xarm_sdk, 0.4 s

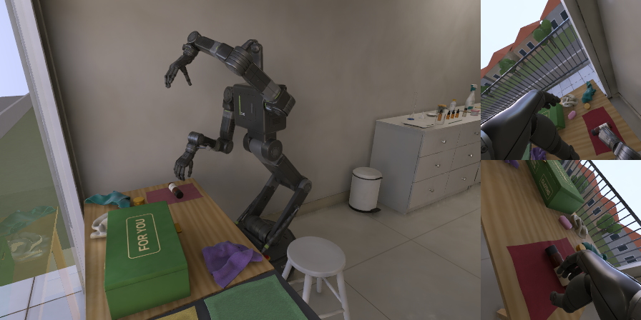R 428 -99 779, 4 -9 -99, 91 42 0, 36, tips 15 22 124, 21 72 125, 4 72 125, -12 73 122, -27 75 109. L 428 -86 1279, 0 0 -100, -100 0 0, 96, tips 15 12 123, 21 -106 124, 4 -106 125, -13 -107 122, -28 -104 102. Base. Camera 1001 1274 1419, -53 -77 -35, -82 57 -1
right.set_servo_cartesian([428.3, -98.8, 778.6, -179.9, 5.7, 114.6])
right.set_gripper_position(314)
right.move_thumb(15.0, 21.6, 124.4)
right.move_index(21.1, 72.3, 125.5)
right.move_middle(4.2, 71.9, 125.3)
right.move_ring(-12.2, 72.9, 121.6)
right.move_little(-27.1, 75.2, 109.2)
left.set_servo_cartesian([428.1, -85.7, 1278.6, -179.9, 0.0, -89.9])
left.set_gripper_position(850)
left.move_thumb(15.1, 12.0, 123.1)
left.move_index(21.1, -105.7, 124.2)
left.move_middle(4.0, -106.2, 125.3)
left.move_ring(-12.5, -106.9, 121.5)
left.move_little(-28.1, -104.4, 102.2)
base.move(0.0, 0.0, 0.0)

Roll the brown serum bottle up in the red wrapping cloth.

right.set_servo_cartesian([402.8, -128.4, 756.3, -180.2, 1.6, 114.2])
right.set_gripper_position(317)
right.move_thumb(15.1, 20.9, 124.6)
right.move_index(21.1, 72.5, 125.5)
right.move_middle(4.2, 72.0, 125.3)
right.move_ring(-12.2, 73.3, 121.7)
right.move_little(-27.1, 75.0, 109.2)
left.set_servo_cartesian([427.9, -86.1, 1278.7, -179.9, 0.0, -89.9])
